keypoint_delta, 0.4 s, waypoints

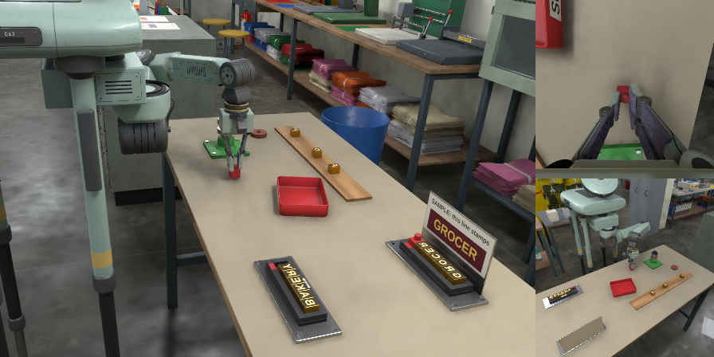R -59 564 1293, 0 100 0, -97 0 -24, 13. Base. Camera 612, 2 42 90, 100 -5 0

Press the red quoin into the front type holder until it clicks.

R517455465493500499505499502 B500500500
